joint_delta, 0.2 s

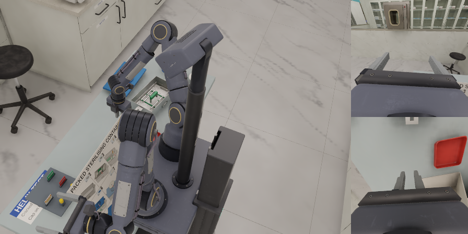R joints 26 38 28 118 -60 45 -36, 396 -222 115, 0 -1 -100, -99 10 0, 24. L joints 93 -21 -8 144 87 89 32, 249 414 418, 99 15 -7, 15 -98 -10, 110. Torso joints 572. Base. Camera -220 701 1421, 22 -61 -76, -91 -40 6

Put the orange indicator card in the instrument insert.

R450546525478503508557500 L500501500500500500499500 B500500500
